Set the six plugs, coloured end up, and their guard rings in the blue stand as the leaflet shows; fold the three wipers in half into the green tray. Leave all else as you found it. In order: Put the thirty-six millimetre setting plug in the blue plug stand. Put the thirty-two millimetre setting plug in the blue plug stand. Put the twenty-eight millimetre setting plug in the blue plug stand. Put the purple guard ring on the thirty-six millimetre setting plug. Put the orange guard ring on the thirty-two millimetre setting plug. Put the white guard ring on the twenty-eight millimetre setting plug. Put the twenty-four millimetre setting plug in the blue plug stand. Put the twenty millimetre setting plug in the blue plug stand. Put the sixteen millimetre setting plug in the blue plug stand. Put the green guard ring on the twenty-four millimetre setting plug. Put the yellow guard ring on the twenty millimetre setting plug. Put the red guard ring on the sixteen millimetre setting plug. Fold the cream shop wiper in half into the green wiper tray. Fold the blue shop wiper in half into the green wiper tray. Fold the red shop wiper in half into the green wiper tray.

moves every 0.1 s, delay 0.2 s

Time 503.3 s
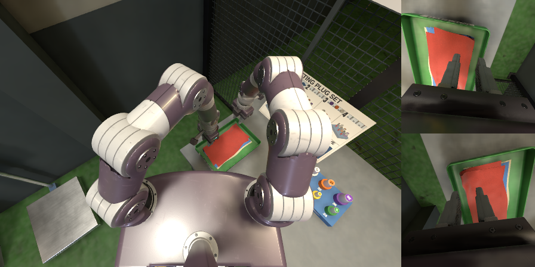C563 R549698370500600500559500419029e548582331 L508698339501600499440501580030e490576316 E500563

hold
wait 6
R501503495500500500477 L502503496501500500477
R503506490 L505506492
R505510485 L508510487
R506512483 L510512485
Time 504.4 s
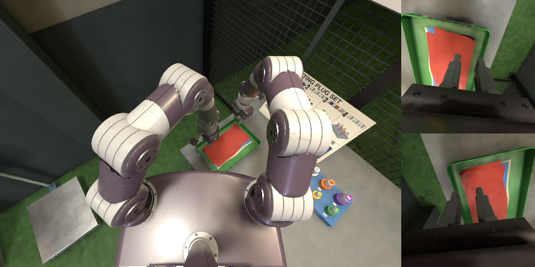C563 R550699368500600500559500419006e548582331 L508699338500600500440500580005e492577315 E500563

R507513482 L511514484500500500500
R507513481 L511514484
R507514481 L510513485
R507514482501499500500 L510514484
R505514484 L509515486
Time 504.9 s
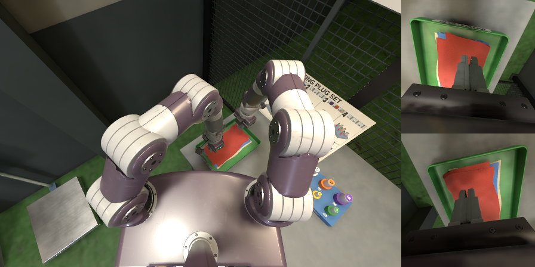C563 R553706359500600500559500419003e551585330 L514706330500600500440500580005e498583312 E500563

R504516485500500500500 L508516488
R503518489 L504518491500500500500
R501519494 L502520495
R499517497 L501516497
R499512498 L500511498
